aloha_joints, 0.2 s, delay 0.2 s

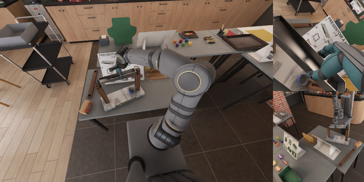R joints 41 20 75 106 -32 43 30, 461 196 299, -15 1 -99, 94 31 -14, 43, tips 13 11 105, 17 66 105, 4 67 105. Torso joints 572. Base. Camera 9 148 770, 54 -8 -84, -15 -99 0
[0.712, 0.353, 1.308, 1.843, -0.566, 0.749, 0.524, 0.53, 0.013, 0.011, 0.105, 0.017, 0.066, 0.105, 0.004, 0.067, 0.105, 0.572, 0.000, 0.000, 0.000]

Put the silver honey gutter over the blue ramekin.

[0.688, 0.380, 1.284, 1.847, -0.588, 0.733, 0.527, 0.35, 0.014, 0.030, 0.102, 0.018, 0.055, 0.104, 0.003, 0.059, 0.103, 0.572, 0.000, 0.000, 0.000]
